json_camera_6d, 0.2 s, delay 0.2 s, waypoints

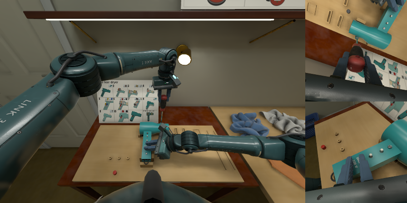R -25 217 496, -79 32 52, 26 -59 76, 14. L 57 -12 527, 0 79 61, -98 11 -14, 31. Base. Head 0 38. Camera 1290, 0 -79 -61
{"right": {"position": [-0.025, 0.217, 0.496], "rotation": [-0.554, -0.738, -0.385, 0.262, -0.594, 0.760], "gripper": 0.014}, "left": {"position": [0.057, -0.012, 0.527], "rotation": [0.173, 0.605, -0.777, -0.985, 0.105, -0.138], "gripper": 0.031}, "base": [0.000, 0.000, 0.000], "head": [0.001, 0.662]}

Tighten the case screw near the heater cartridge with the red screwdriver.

{"right": {"position": [-0.023, 0.217, 0.495], "rotation": [-0.556, -0.737, -0.384, 0.262, -0.594, 0.761], "gripper": 0.014}, "left": {"position": [0.056, -0.012, 0.528], "rotation": [0.630, 0.477, -0.612, -0.776, 0.387, -0.498], "gripper": 0.000}, "base": [0.000, 0.000, 0.000], "head": [0.002, 0.662]}
